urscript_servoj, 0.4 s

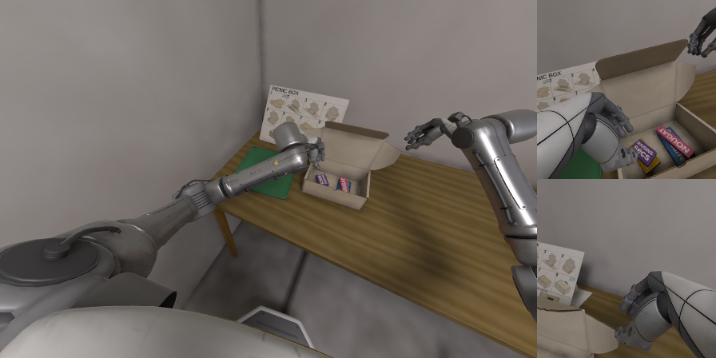R joints 42 45 -17 94 48 -68 48, 787 -310 1053, 18 45 -88, 98 -18 11, 26, tips 15 30 134, 25 72 135, 6 72 135, -12 73 132. L joints 44 23 -42 106 24 -73 65, 686 -14 971, 7 -41 -91, -99 9 -12, 26, tips 15 -29 134, 24 -72 135, 6 -72 135, -12 -72 132. Torso joints 743. Base. Head 17 47. Camera 133 22 1441, 65 20 -74, 29 -96 0
servoj([0.7397, 0.7767, -0.2936, 1.6364, 0.8462, -1.1938, 0.8441]) # right
rq_move(192) # right
set_thumb([0.015, 0.030, 0.134]) # right
set_index([0.025, 0.072, 0.135]) # right
set_middle([0.006, 0.072, 0.135]) # right
set_ring([-0.012, 0.073, 0.132]) # right
servoj([0.7596, 0.4028, -0.7356, 1.8544, 0.4250, -1.2760, 1.1387]) # left
rq_move(190) # left
set_thumb([0.015, -0.029, 0.134]) # left
set_index([0.024, -0.072, 0.135]) # left
set_middle([0.006, -0.072, 0.135]) # left
set_ring([-0.012, -0.072, 0.132]) # left
set_torso([0.743])
set_base([0.000, 0.000, 0.0000])
set_head([0.2950, 0.8257])

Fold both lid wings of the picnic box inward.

servoj([0.7387, 0.7760, -0.2946, 1.6377, 0.8409, -1.1918, 0.8457]) # right
set_index([0.025, 0.073, 0.135]) # right
set_ring([-0.012, 0.072, 0.132]) # right
servoj([0.8131, 0.5122, -0.6089, 1.7876, 0.6176, -1.2238, 1.0283]) # left
set_base([0.000, 0.000, 0.0003])
set_head([0.2937, 0.8257])
